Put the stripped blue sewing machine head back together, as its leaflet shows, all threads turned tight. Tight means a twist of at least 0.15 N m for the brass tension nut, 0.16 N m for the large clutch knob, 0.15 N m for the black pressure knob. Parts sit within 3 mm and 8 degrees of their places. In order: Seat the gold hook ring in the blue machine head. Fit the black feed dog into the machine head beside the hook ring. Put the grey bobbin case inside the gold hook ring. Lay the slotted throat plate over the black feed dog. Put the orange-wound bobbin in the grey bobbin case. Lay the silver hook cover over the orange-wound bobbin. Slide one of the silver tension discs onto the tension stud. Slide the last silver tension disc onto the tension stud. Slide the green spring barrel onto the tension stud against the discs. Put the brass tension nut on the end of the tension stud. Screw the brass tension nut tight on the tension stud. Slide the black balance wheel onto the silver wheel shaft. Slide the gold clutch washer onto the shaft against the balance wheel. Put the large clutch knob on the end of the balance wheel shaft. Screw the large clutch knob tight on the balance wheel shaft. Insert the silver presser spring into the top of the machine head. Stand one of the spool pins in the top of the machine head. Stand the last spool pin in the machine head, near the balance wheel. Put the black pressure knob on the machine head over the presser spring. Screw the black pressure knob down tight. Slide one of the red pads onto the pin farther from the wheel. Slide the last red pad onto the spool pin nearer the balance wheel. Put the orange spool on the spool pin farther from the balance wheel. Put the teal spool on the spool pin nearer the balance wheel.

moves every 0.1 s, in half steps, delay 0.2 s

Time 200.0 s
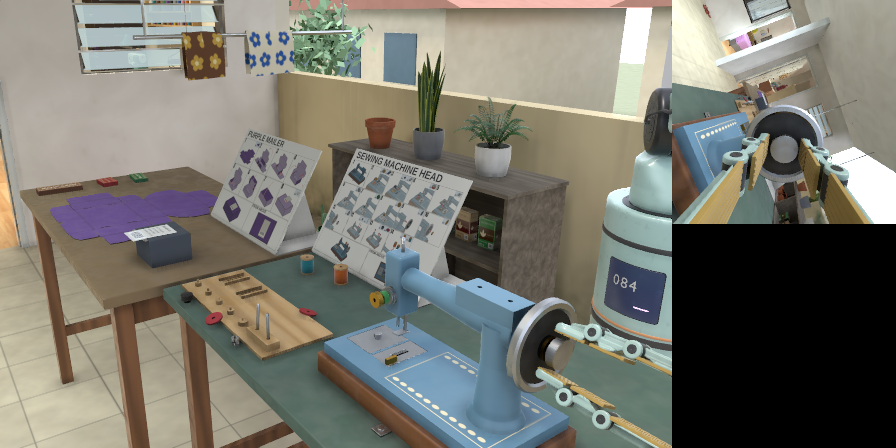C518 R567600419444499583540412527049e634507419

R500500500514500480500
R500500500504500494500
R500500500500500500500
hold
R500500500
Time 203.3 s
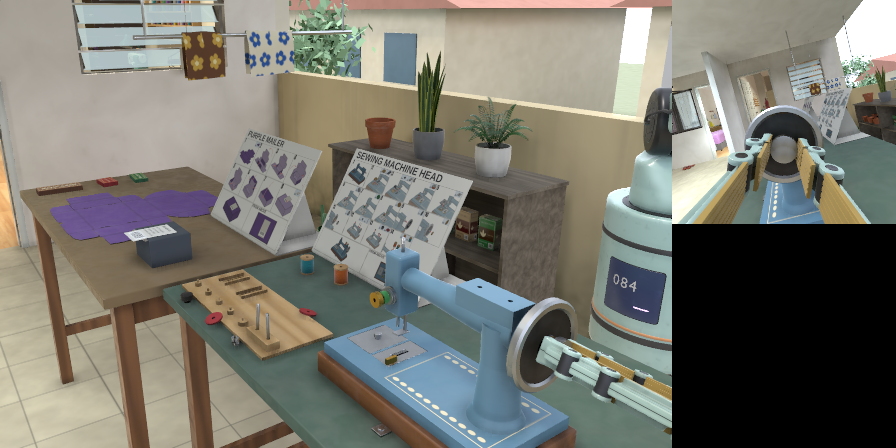C518 R567599419444499583577538552039e634507419

R499500498456500568500
R497500499456500568500
R497500499454498569500
R499500498454498569500
R499500498456498568500
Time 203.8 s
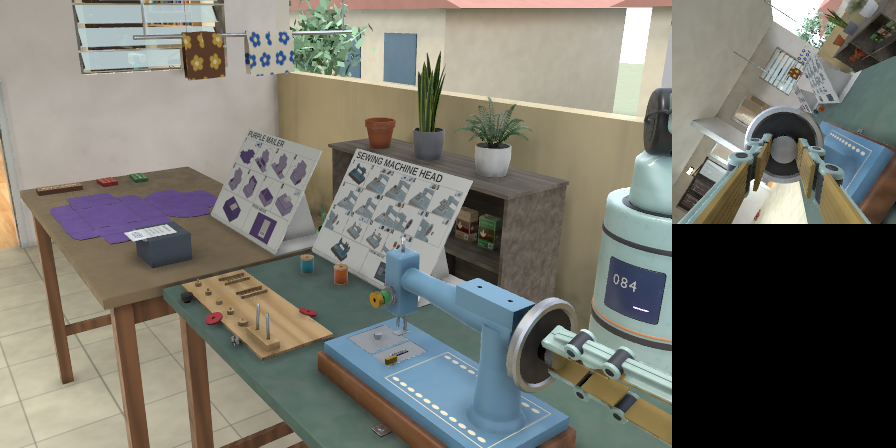C518 R567599419445500583528594519039e633507419

R499500498456498568500
R499498498456498568500
R497498499456500568500
R497498499456500568500
R499498498456500568500
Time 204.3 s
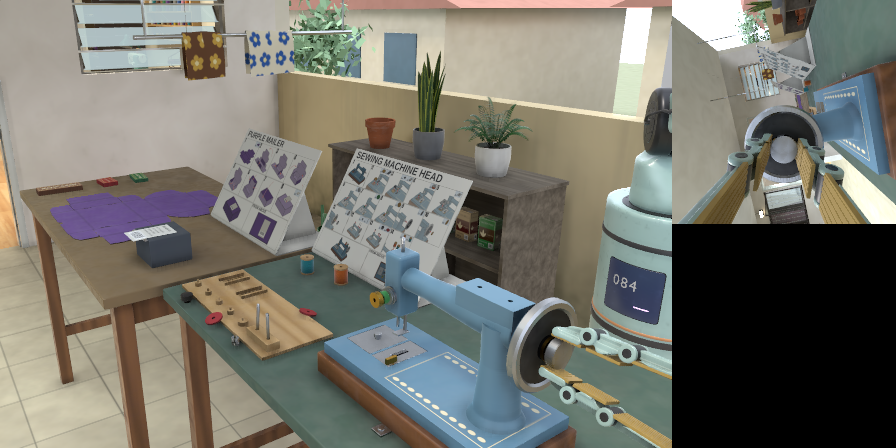C518 R567600419444500583466591477039e634506419

R499498498456498568500
R499498498456500568500
R499498498454500569500
R500498500457500566500
R500498500466500554500
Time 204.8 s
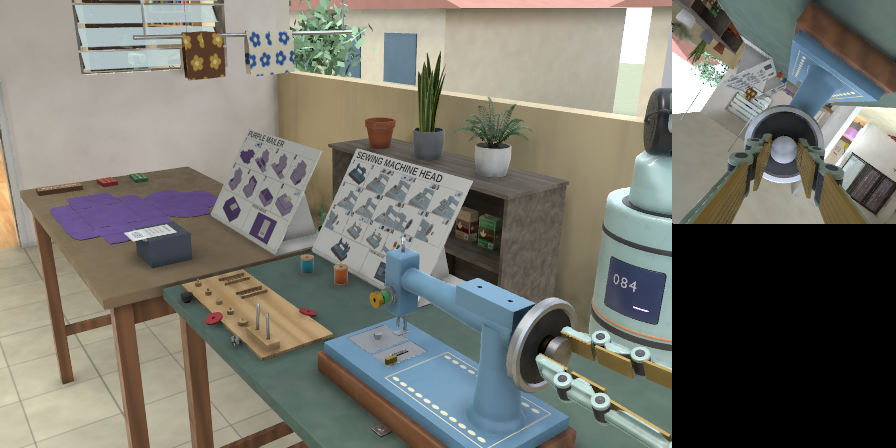C518 R567600419444500583424539448039e634506419

R500498500475500538500
R500498500488500521500
R500498500496500508500
hold
hold
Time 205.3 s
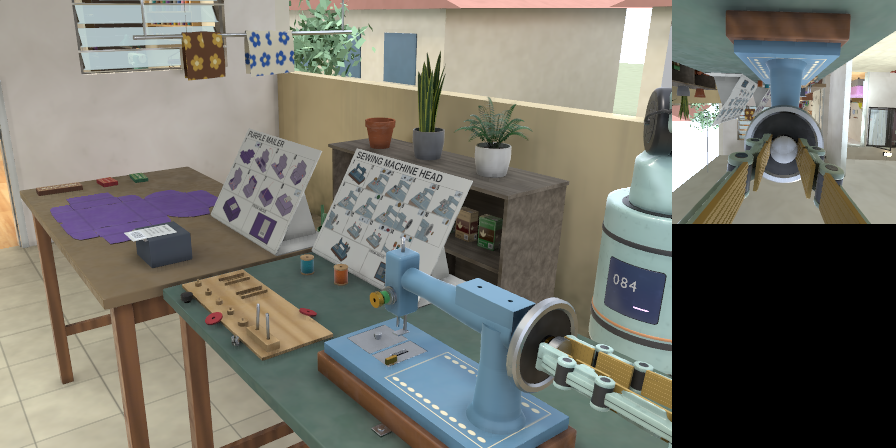C518 R567600419444500583418488444039e634506419

R500498500502500499510
R500498500502500499509
hold
hold
R500500500501500497500
